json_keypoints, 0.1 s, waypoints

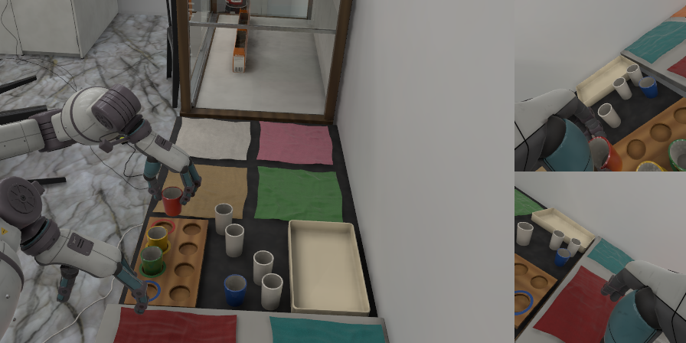R 636 -8 188, 0 0 -100, 100 0 0, 119, tips 21 -14 152, 30 130 154, 6 130 155. L 706 340 156, 1 0 -100, -100 4 -1, 42, tips 21 -25 153, 30 -87 155, 6 -87 155. Base. Camera 903 -613 927, 1 81 -58, 100 3 5
{"right": {"points": [636.1, -8.7, 307.9, 566.5, -8.4, 188.0, 705.5, -8.5, 187.9], "thumb": [21.3, -13.5, 151.9], "index": [30.0, 129.6, 153.6], "middle": [5.7, 130.2, 154.5]}, "left": {"points": [704.6, 340.0, 276.0, 675.2, 341.6, 155.7, 736.8, 339.3, 156.4], "thumb": [21.1, -25.1, 153.2], "index": [30.2, -87.2, 154.7], "middle": [5.8, -87.3, 154.7]}, "base": [0.0, 0.0, 0.000]}

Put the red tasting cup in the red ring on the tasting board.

{"right": {"points": [636.2, -8.8, 307.9, 566.6, -8.7, 188.0, 705.6, -8.8, 187.9]}, "left": {"points": [681.1, 360.9, 265.5, 657.6, 362.8, 145.4, 705.0, 357.7, 145.6], "thumb": [21.6, -35.4, 151.4], "index": [30.0, -81.1, 153.6], "middle": [6.1, -83.0, 153.7]}}
